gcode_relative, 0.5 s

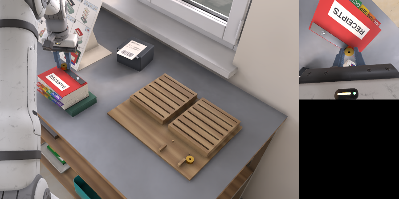R 553 403 118, 0 0 -100, -51 86 0, 25. Camera -30 -309 826, 62 36 -70, 56 -83 6

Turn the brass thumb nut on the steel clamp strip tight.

G91 G1 X-0.1 Y0.3 Z-0.1 A0.2 B-0.1 C-56.5 S22.3
